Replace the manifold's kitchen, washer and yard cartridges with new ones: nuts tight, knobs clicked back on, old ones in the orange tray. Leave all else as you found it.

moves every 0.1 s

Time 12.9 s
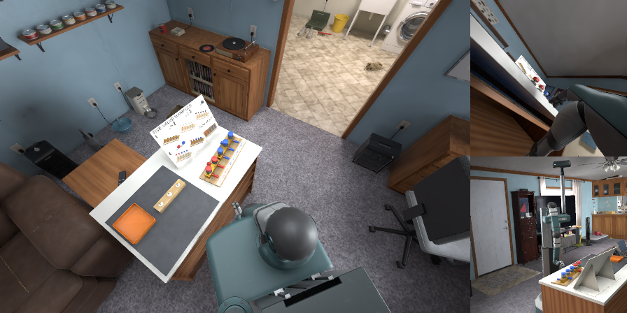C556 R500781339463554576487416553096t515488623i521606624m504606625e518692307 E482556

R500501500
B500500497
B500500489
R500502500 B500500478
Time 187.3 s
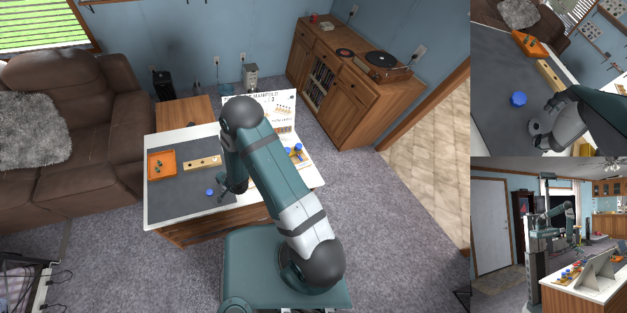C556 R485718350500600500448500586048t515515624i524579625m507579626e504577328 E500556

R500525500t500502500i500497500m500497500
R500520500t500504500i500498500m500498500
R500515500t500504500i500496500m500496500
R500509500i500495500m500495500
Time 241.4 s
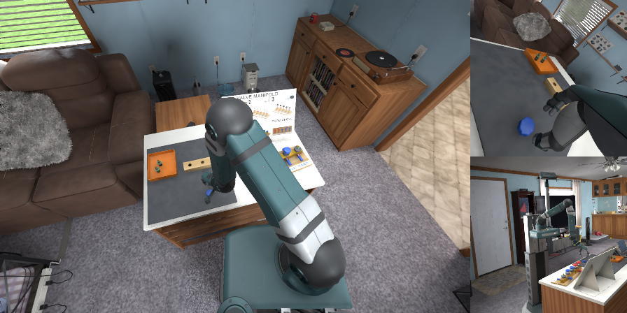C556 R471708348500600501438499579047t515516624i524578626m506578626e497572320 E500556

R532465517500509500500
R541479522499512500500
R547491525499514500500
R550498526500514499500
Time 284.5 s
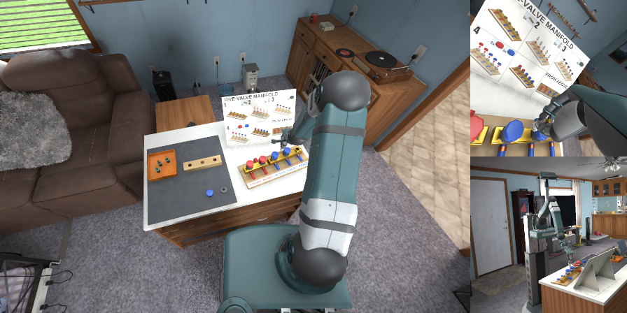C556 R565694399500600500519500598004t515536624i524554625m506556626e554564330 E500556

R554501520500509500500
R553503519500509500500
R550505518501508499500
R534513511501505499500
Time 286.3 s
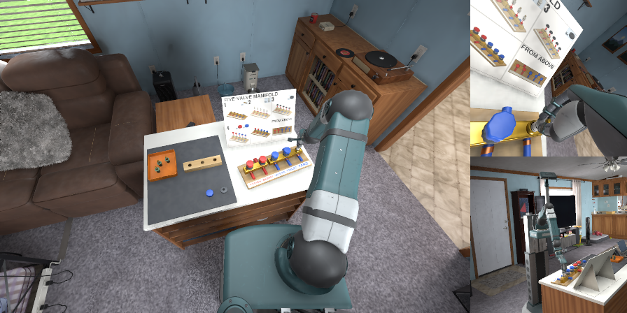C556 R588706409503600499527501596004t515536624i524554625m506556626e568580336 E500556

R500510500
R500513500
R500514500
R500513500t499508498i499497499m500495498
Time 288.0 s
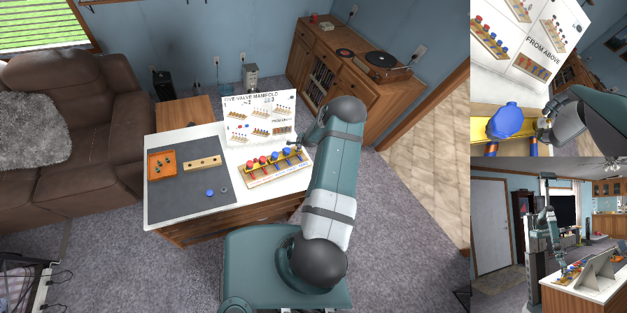C556 R588713409503600498526501596027t515526624i523568625m506568625e568585338 E500556

R500489499501502501500
R498477497501503502500
R488473492501502502500
R475478485501500502500
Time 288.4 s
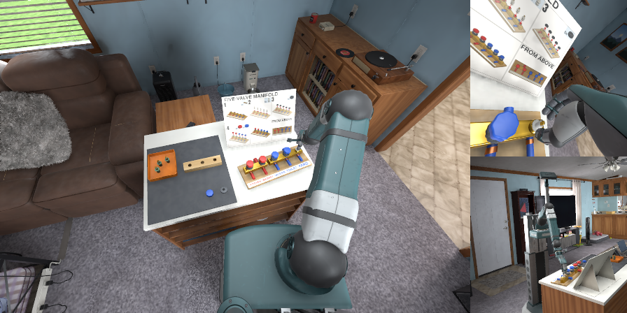C556 R586705407501600499529500596027t515526624i523568625m506567625e567578336 E500556

R464488480501496501500
R457496476500494501500
R453500474499492500500
R452501474499491500500
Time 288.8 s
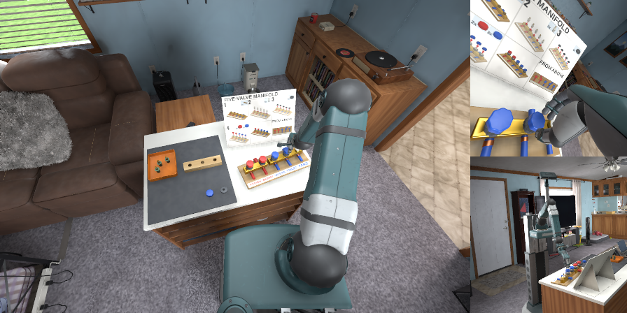C556 R569701397500600500521500598027t515526624i523568625m506567625e559569333 E500556

R452501475500491500500
R452501475500491501500
R451501475499491501500
R451501474499490500500
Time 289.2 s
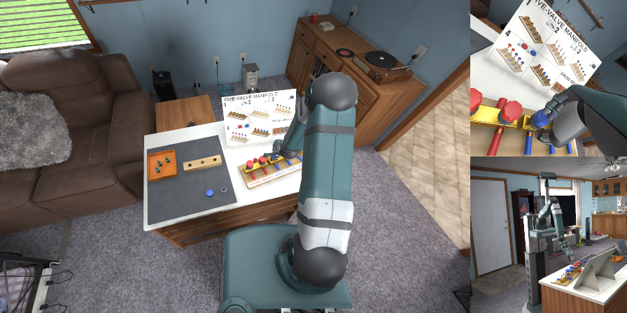C556 R549701386500600500508500600027t515526624i523568625m506567625e549565332 E500556

R451500474500489500500
R451500475500489500500
R451501474499488500500
R451501474499488500500
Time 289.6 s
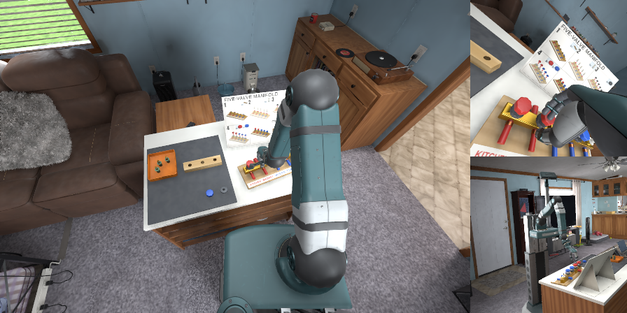C556 R530701375501600500491500600027t515526624i523568625m506567625e537563330 E500556

R451501474500487501500
R450501474500487501500
R450501474500486501500
R451501474500486500500t500499500i500501500m500501500
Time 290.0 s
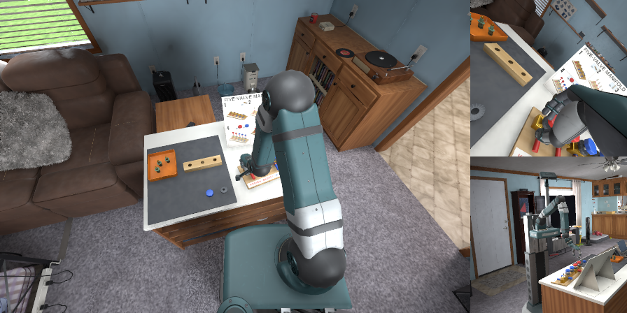C556 R510701364500600500472500596027t515526624i523568625m506567625e525562327 E500556

R453503475500487500500
R457506476499488501500t500497500i500503500m500504500
R466509481499490501500t500497500
R475511487500493500500t500495500i500505500m500505500
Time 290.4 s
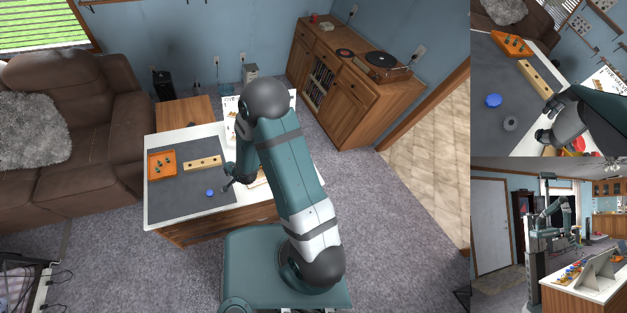C556 R493703355500600500455500589032t515523624i523570625m506570625e513563323 E500556

R483512491500495501500
R488512493500497501500t500495500i500505500m500505500
R490512495500498500500
R492512496500498500500t500494500i500505500m500505500
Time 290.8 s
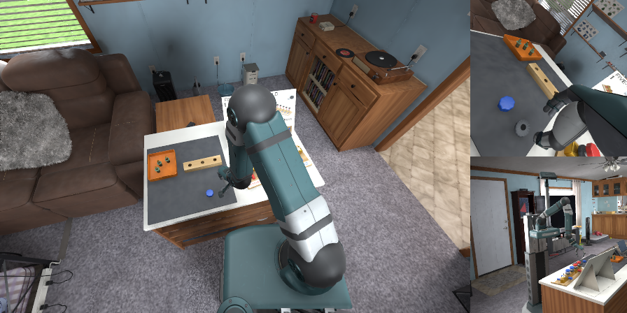C556 R488707352500600500450500587042t515518624i524575625m506576625e508568324 E500556

R493512496500498500500
R493511496500498500500
R495508498
R498505499
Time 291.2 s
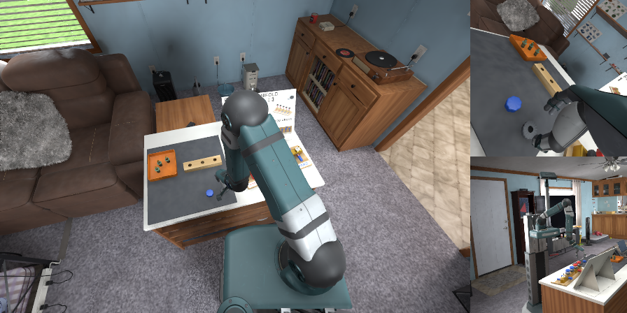C556 R485711351500600500448500585050t514514624i524579625m506579625e505572325 E500556

R500503500
hold
hold
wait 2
R500514499
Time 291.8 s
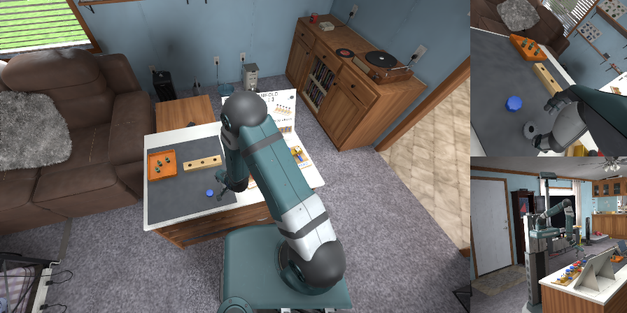C556 R485712351500600500448500586050t514514624i524579625m506579625e505572326 E500556

R501526499t501502500
R501529500t501506500i500498500m500498500
R500525500t500503500i500497500m500497500
R500520500t500504500i500498500m500499500
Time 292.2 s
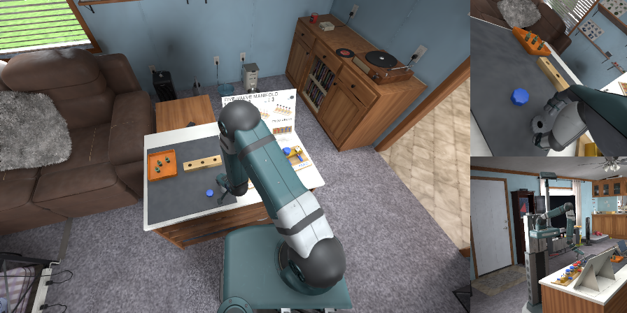C556 R485722350500600500448500586045t515518624i524577625m506577625e502582330 E500556

R500515500t500504500i500496500m500496500
R500509500i500491500m500491500
Rt500504500i500496500m500496500
R500502500t500504500i500496500m500496500
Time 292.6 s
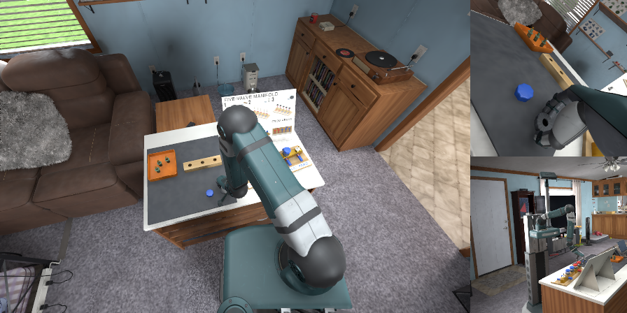C556 R485726350500600500448500586035t515521624i524570625m506571625e501586331 E500556

Rt500501500i500497500m500499500
Rt500503500i500499500
Rt500504499i500499500m500498500
R500500500t500506499i500498500m500497500
R500491500
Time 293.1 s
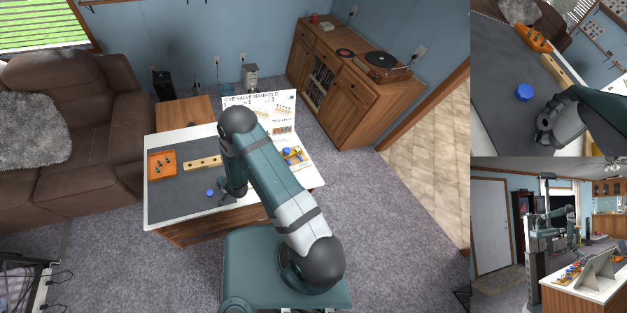C556 R485726350500600500448500586033t515522624i524570625m506570625e501586331 E500556

R501479501
R506465503500502500500i500497499m500496499
R511457506500503500500
R519457510500506500500
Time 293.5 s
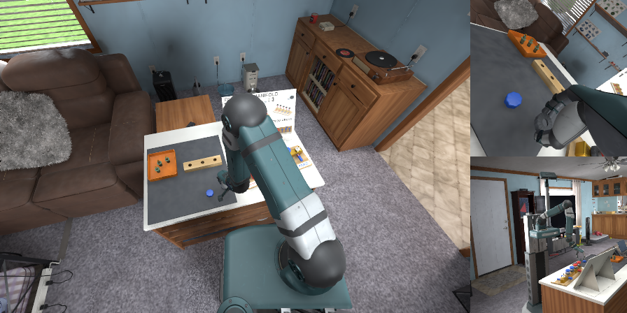C556 R487712352500600500450500587032t515522624i524569625m506570626e506573327 E500556

R528463515500509500500
R537477520500511500500
R544490525500513500500
R547498527499514499500
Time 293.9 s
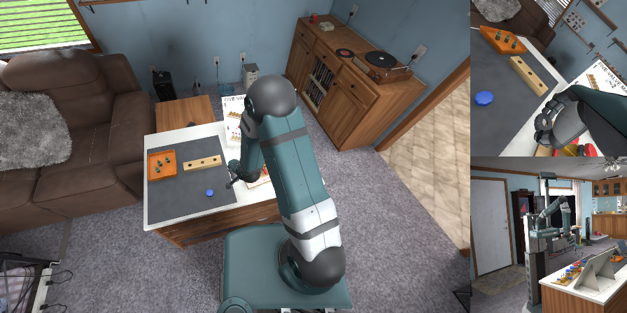C556 R501701360499600500465499593032t515522624i524568625m507570626e519562325 E500556

R548501527500514499500
R549502526500514499500
R549502526500513500500
R550503526500513499500
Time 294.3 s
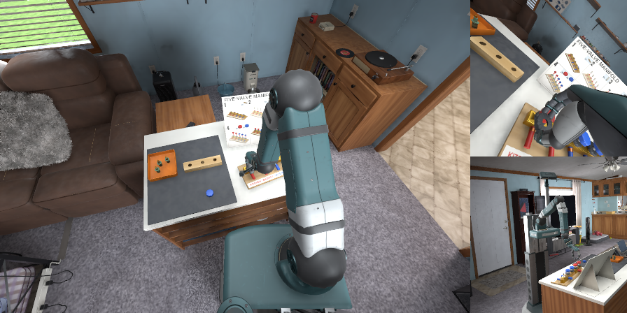C556 R521701371499600499484500599032t515522624i524568625m507570626e532562329 E500556

R550502527501512499500
R550502527501512499500
R549502526500512500500
R549502526500511500500
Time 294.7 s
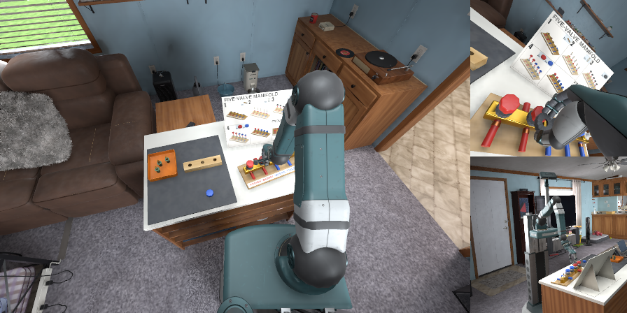C556 R541702382499600500502500600032t515522624i524568625m507570626e544565331 E500556

R549502526500510499500
R549502525500510499500t501506499
R549502525501509500500
R549502525501509499500
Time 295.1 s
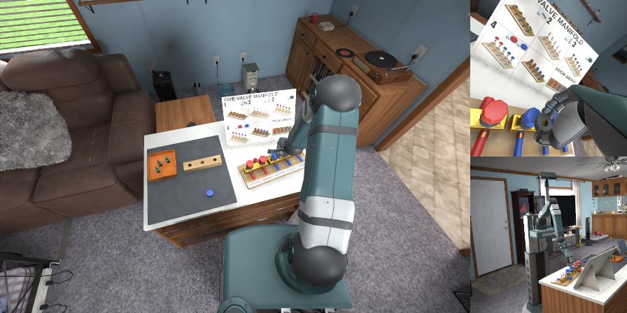C556 R560702393500600500516500599032t515522624i524569625m507570626e555568333 E500556

R548502525500508500500
R548502525500508500500
R546502524501507500500
R539501520501506499500
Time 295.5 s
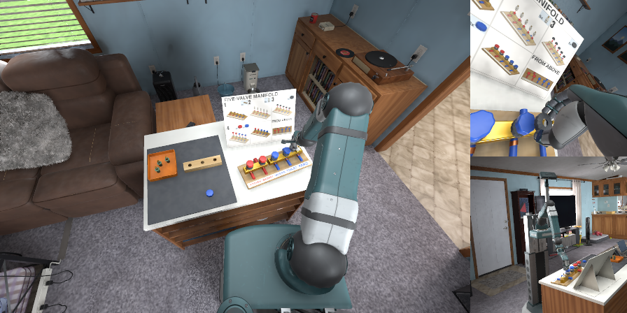C556 R580703404500600500528500596032t516522624i524569625m507570626e564574334 E500556

R529502515500504500500
R517502508
R506503502
R501502500501500499500
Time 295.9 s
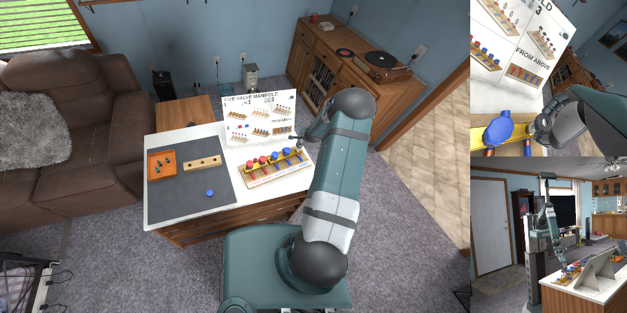C556 R588703408500600499532501595032t516522624i524569625m507570626e567577335 E500556

R501502499
hold
R500502500
hold
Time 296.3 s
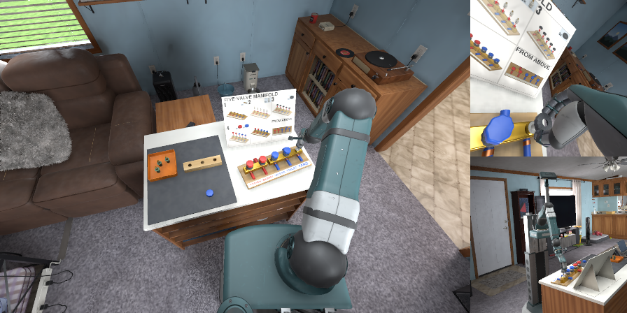C556 R588704408500600500532500595032t516522624i524569625m507570626e568577335 E500556

hold
hold
R500508501500498498500
R500514503500495496500
R500516502
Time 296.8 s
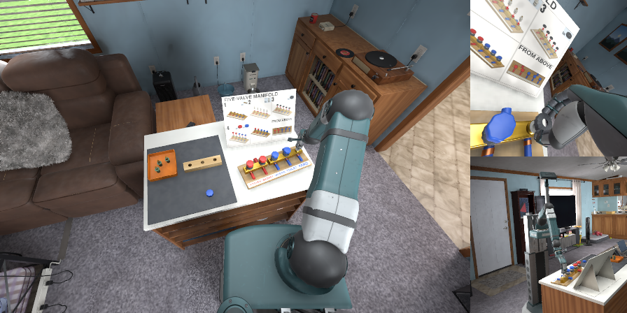C556 R588706409503600500528499596032t516522624i524569625m507570626e568580336 E500556

R500513501
R500511500
R500509500
R500511500
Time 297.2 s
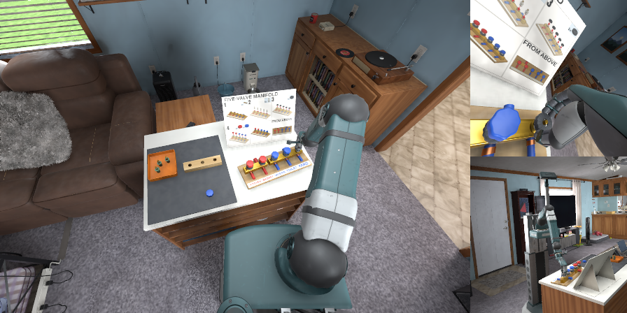C556 R588711409503600500527499596032t516522624i524569625m507570626e568584338 E500556

R500511500
R500507500
hold
hold
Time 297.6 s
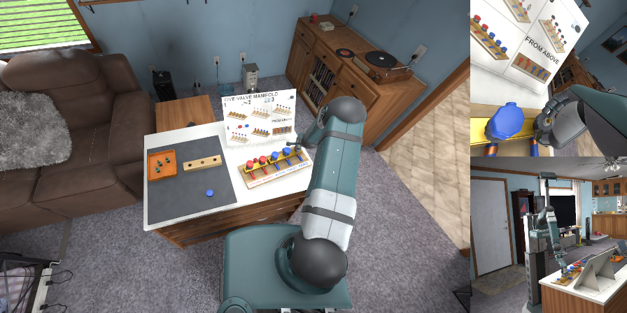C556 R588713409504600500527499596033t516522624i524569625m507570625e568586338 E500556

Rt500502500i500499500m500498499
Rt500499500i500499500m500499500
Rt500498500i500502500m500502500
Rt500496500i500504500m500504500
Rt500496500i500504500m500504500
Rt500498500
Ri500502500m500502500
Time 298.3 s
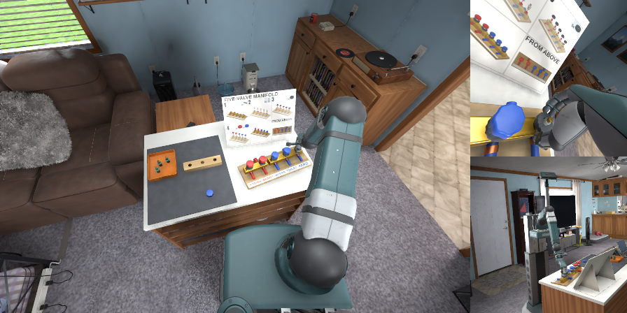C556 R588714409503600500527499596041t515518624i524573625m507574626e568586338 E500556

hold
R494502498500500501500
R482503495500501503500i500501500
R486503493500502503500
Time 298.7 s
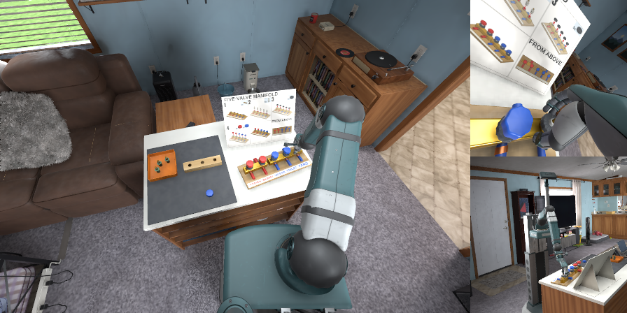C556 R584714408501600500528499596044t515518624i524575625m507579626e567585339 E500556

R506502491500504502500m500497499
R523502489499506501500m500494499
R529502485499506501500m499491498
R525502493499505500500i498495500m499491498
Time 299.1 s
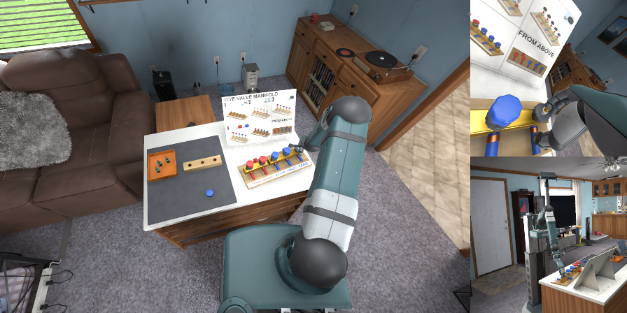C556 R592714404500600500535500594045t515518624i525582626m507575625e570585337 E500556

R515502513500502500500i497491499m499497499
R501501523500499500500i498493499m500501500
R486501516500496500500i500499500m500502501
R477501509500495499500m500502501
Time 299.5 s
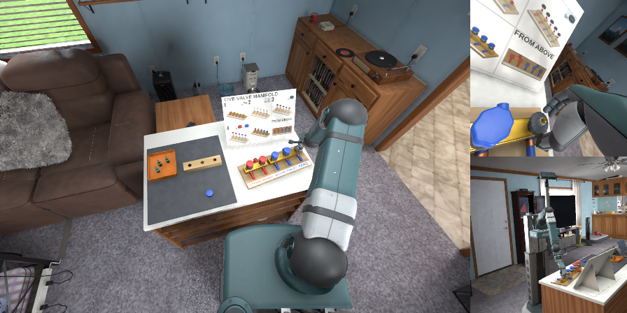C556 R590715410500600499533501595043t512516624i523574625m506575625e570588338 E500556

R473500511501495500500
R478501505501496500500
R486502487500498500500t502504500
R499501477500501500500
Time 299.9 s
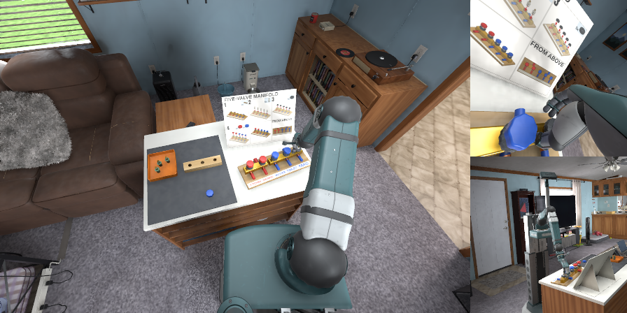C556 R583715408500600500528500596042t515518624i524575625m506575625e566586339 E500556

R514500483500504500500t500501500
R525502488499505500500t500499500
R530502486499506500500m499492498
R525502493500505500500m500492498
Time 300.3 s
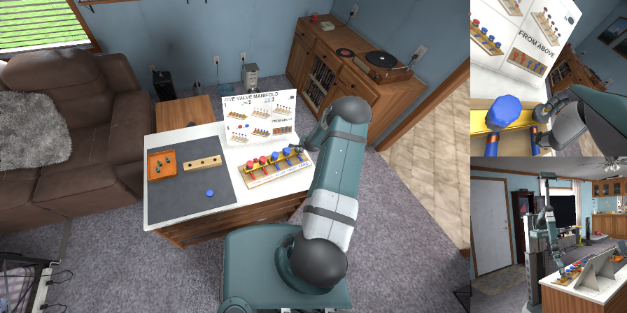C556 R592714404500600500535500594045t515518624i525581626m506576625e570585337 E500556

R515502512500502500500i498492499m500498499
R501502523500499500500i499494499
R486502516499497500500i500499500m500501501
R477501509500495500500m500501501
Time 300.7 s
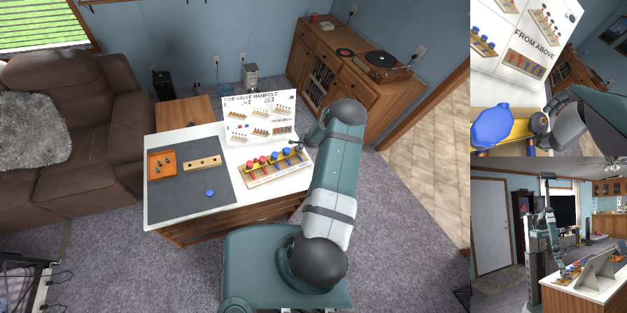C556 R590715410500600499533501595044t513516624i524574625m506575625e570588338 E500556

R473500510501495500500t502502500i500501500
R477501504500496500500t503504500i500501500
R485501487t502504500
R499501478500501500500
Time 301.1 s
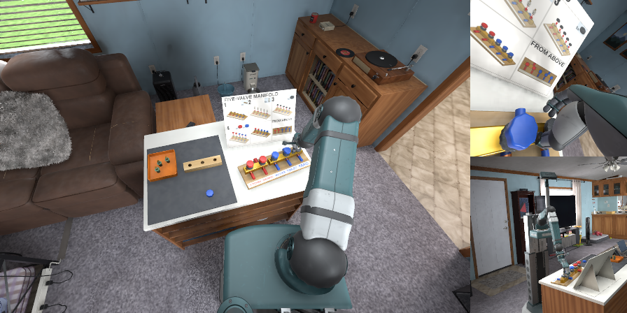C556 R583715408500600500528500596042t515519624i524575625m506576626e566586339 E500556

R515500483501504500500t499500500
R525502488500506500500t499500500
R530503486499506500500m499492498
R525502493499504500500i499495500m499492498
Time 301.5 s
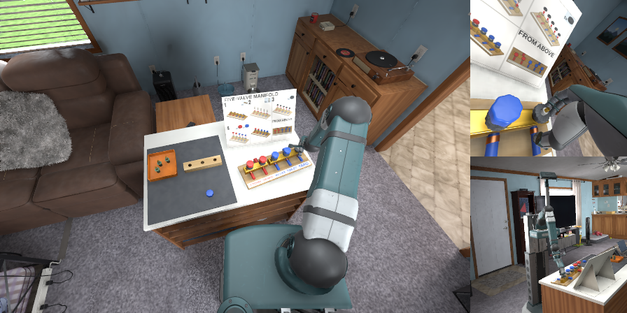C556 R592715404500600500535500594045t515519624i525581626m506576625e570585337 E500556

R515502512i499491500m500497499
R501502523500499500500i499494500m500501500
R486502516500497500500i500499500
R477501509500495500500i500501500
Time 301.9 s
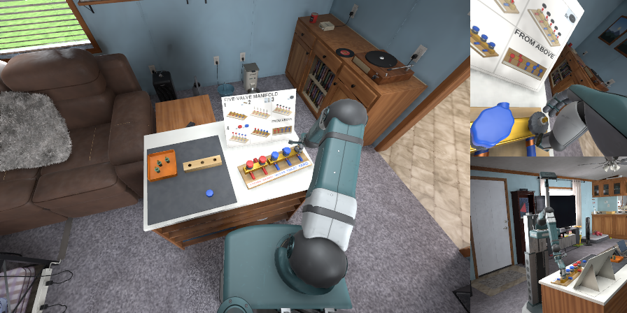C556 R590715410500600500533500595043t512517624i524574626m506575625e570588338 E500556

R473500510500495500500t503501500
R477500505500496500500t505503500i500501500
R485501488t504504500
R499501478501501500500t501501500
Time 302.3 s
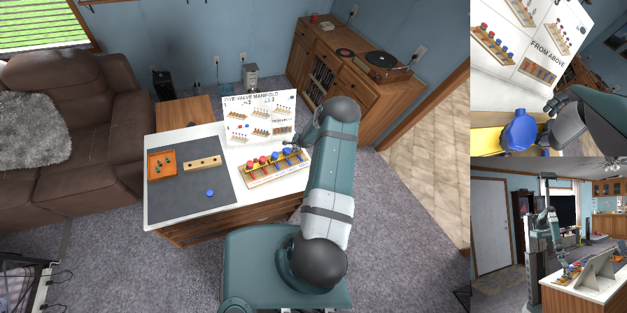C556 R583715408500600500528500596042t516518625i524575626m506576625e566586339 E500556

R515501482501504500500
R525502488500505500500t499500500
R529503486499506500500m499492499
R524502485499505501500m499492499
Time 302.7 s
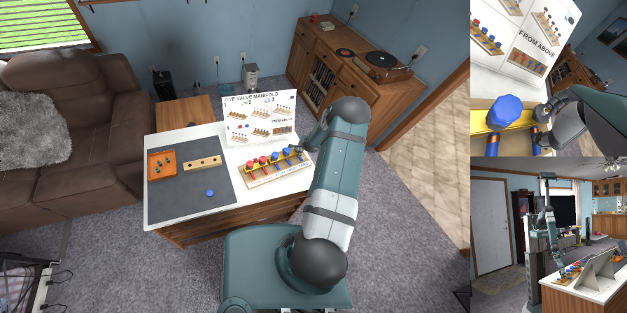C556 R592715404500600500535500594046t515518625i525582626m507576625e570585337 E500556

R513502490i498492499m500497500
Ri499491499m500499500
Rm500501500
R501501499500500500500
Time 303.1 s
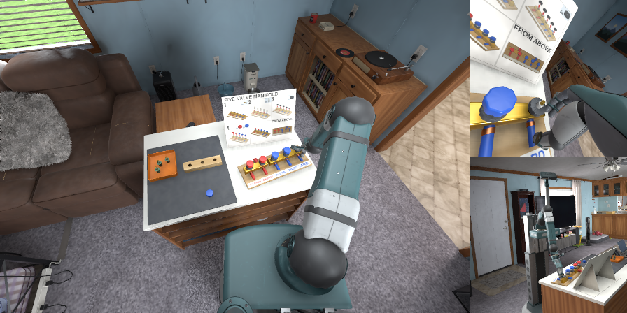C556 R594715402500600500537500593041t515518625i523575625m506574625e572585337 E500556

R502501507m500501500
R503501522500499500500
R496501527500497500500i500501500
R484501517500496500500i500502500
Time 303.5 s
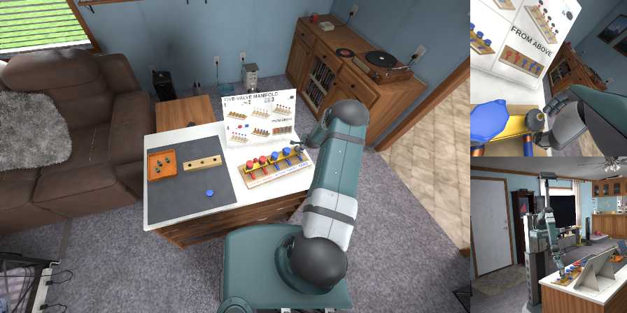C556 R593715410500600500534500594041t514518625i523573625m506575625e571588338 E500556

R476501509500495500500i500503500
R473500510501495500500
R477501504501496500500t504504499
R485501487
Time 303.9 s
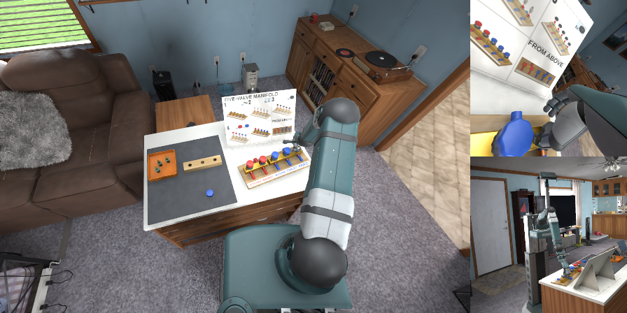C556 R583715411500600500528500596042t515518624i523575625m506575625e567588339 E500556

R499501478500501500500t501501500
R515501483500504500500
R525502488499506501500
R529502485499506501500m499492498
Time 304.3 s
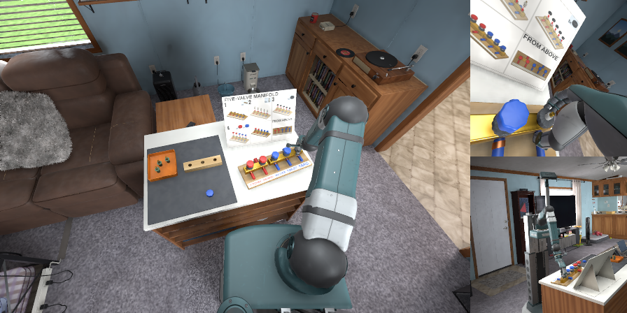C556 R589715405500600500533500594047t515518624i525581625m507579626e569585337 E500556

R524502493500504500500i499495500m499492499
R515502513i499491500m500497500
R502502523500499500500i500493500m500500501
R486502516499496500500i500499500m500502500
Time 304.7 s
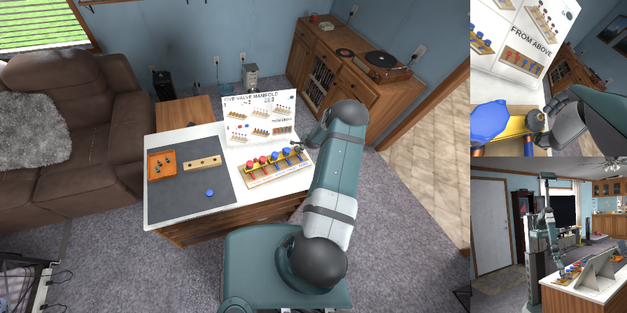C556 R593715410500600500534500594041t515518624i524573625m506574625e571588338 E500556

R476501509500495500500i500501500
R473500511501495500500i500502500m500501500
R478501504500496500500t503504500
R486501487
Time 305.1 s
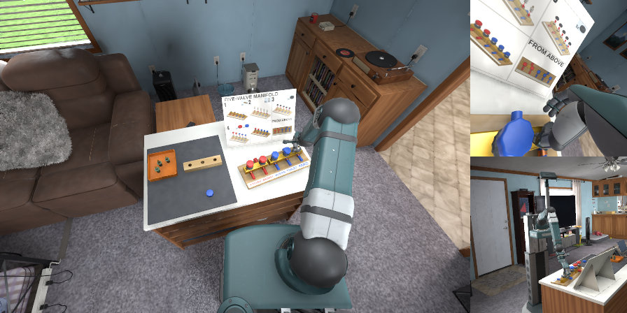C556 R583715411500600499528501596042t515518625i524575625m506576625e567588339 E500556

R499501478500501500500
R514501483501504500500
R525502488500506500500t500499500
R529502485499506501500m499492498
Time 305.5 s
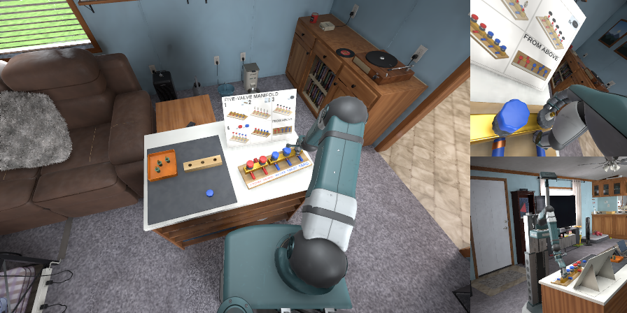C556 R589715405500600501533499594046t515518625i525581626m507579626e569585338 E500556

R525502493499505500500m499492499
R515502513500502500500i498491500m500498500
R501502523500499500500
R486502516500496500500i500499500m500502500
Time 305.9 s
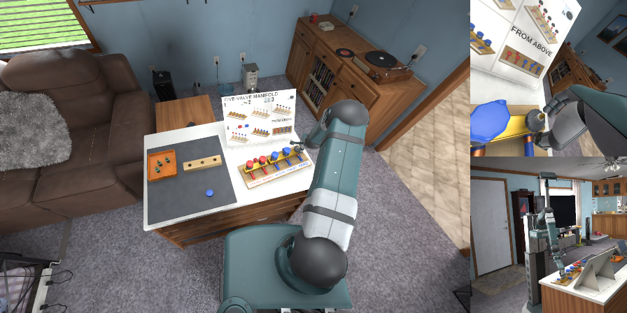C556 R593716410500600500534500594042t515517625i523574626m506574625e571588338 E500556

R477501509500495500500m500501500
R474500510500495500500t502502500
R478500504500496500500t503504500i500501500
R485501487t502505500
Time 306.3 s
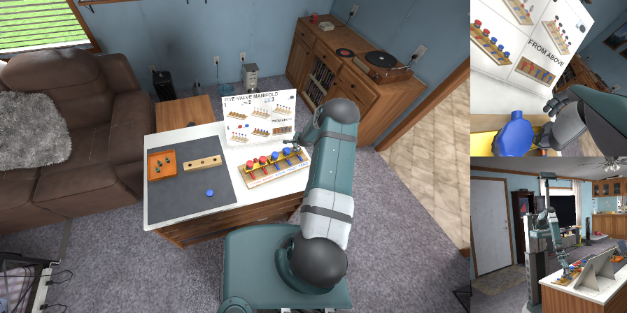C556 R583715411500600499528500596042t515518625i524575626m506575625e567588339 E500556

R499501478501501500500t501502500
R514501483500504500500
R525502488499505500500t500499500
R529503486499506500500m499492499
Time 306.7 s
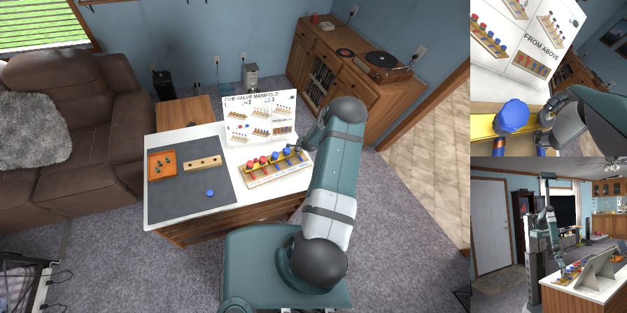C556 R589715405500600500533500594046t516519625i525581626m507579626e569586338 E500556

R525502493500505500500m499492499
R516502512500502500500i498491499m500497499
R501502523500499500500m500500499
R485502516500496500500i500499500m500502500
